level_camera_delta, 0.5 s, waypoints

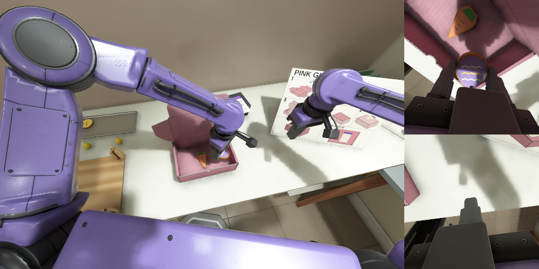R 321 446 296, 0 100 0, 97 0 23, 0. L 69 510 264, 0 100 0, 62 0 78, 54. Base. Head 7 56. Camera 617, 0 83 55, 100 0 0

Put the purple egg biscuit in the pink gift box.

R500500500 L500583500500500500498 B500500500
